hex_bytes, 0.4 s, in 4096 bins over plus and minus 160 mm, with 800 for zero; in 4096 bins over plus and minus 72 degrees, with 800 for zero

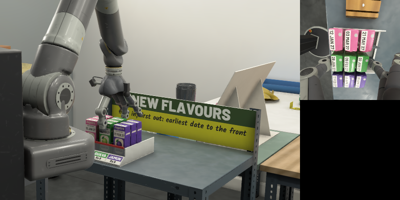R -119 437 1745, 1 100 1, 54 -2 84, 97, tips 0 -61 176, 30 124 157, 0 59 178, -30 125 157. Base. Camera 560, 1 20 98, 100 -3 0

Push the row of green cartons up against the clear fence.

7FB8037AB80080080076780081D8078008008008007E17F8800800800800800800
